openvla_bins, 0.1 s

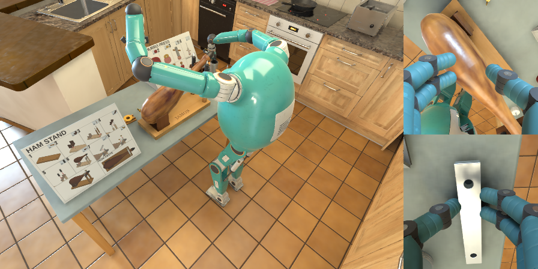R 69 -529 1791, -3 65 76, 67 -55 50, 19, tips 0 -19 145, 12 17 146, -12 17 146. L -293 -364 1135, -2 67 74, -3 -74 67, 32, tips 0 25 145, 12 -24 146, -12 -23 147. Base. Camera 1788, 5 -66 -75

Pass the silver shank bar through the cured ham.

129 120 121 128 128 128 8 128 128 128 128 128 128 128 128 128 128 128 128 128 128 128 65 128 128 128 128 128 128 128 128 128 128 128 128
